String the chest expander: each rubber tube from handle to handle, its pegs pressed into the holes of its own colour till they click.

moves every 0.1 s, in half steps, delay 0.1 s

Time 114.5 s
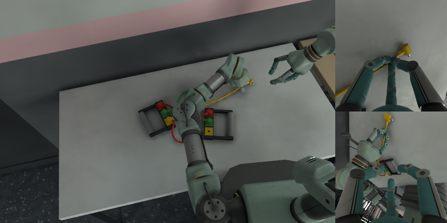C560 R594709408447585502536525410035t500474646i522513646m478513647e676681364 L572752432534591525573458554000t500506647i508497648m491496648e504705366

R488514499496496500500 L483392449503568492500e470448499
R486514499496496500500 L480394435505580488500e463456495
R488514499496498500500 L477402424507584485500
R488514499496498500500 L476412416508582481500
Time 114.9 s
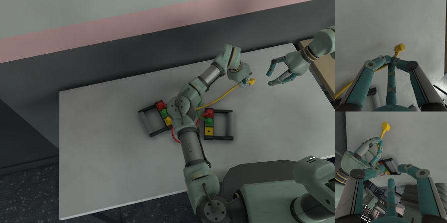C560 R592711408447585499538523410035t500474646i522513646m478513647e674682365 L571736426543589514584455530000t500506647i508497648m491496648e499698366

R490512499496498500500 L476430414509568483500
R490510497 L479450420509554485500
R492508497 L485470441505534490500
hold
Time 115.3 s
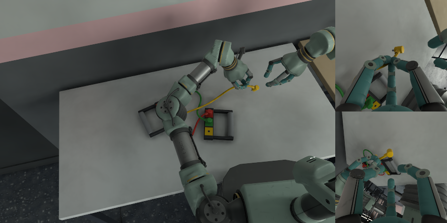C560 R590713409447584496539521410035t500474646i522513646m478513647e672683366 L568725413553585500585447494000t500506647i508497648m491496648e490694364

hold
R500498498
hold
hold
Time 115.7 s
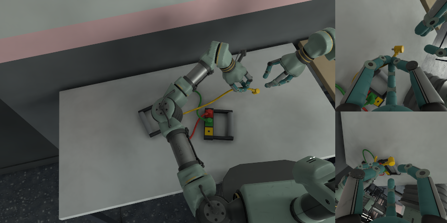C560 R590714409447584496539520410035t500474646i522513646m478513647e672684366 L567723409555583496582445487000t500506647i508497648m491496648e488694363

hold
hold
hold
hold
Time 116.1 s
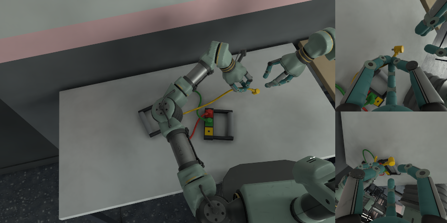C560 R590714409447584496539520410035t500474646i522513646m478513647e672684366 L567723409555583496582445487000t500506647i508497648m491496648e488694363

hold
hold
hold
hold
